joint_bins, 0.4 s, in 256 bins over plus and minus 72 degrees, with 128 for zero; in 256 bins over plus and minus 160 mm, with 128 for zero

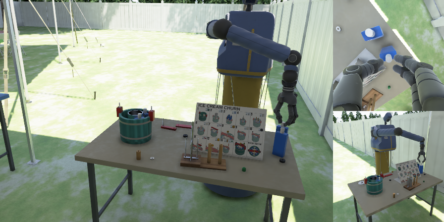R joints 96 -11 -110 76 -69 9 129, 721 320 218, 3 3 -100, 65 76 4, 25, tips 0 -24 177, 15 23 178, -15 23 178. Torso joints 776. Base. Camera 2351 190 822, -88 -32 -35, -34 94 1

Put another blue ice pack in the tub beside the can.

124 128 126 126 130 125 127 42 128 128 128 128 128 128 128 128 128 128 128 128 128
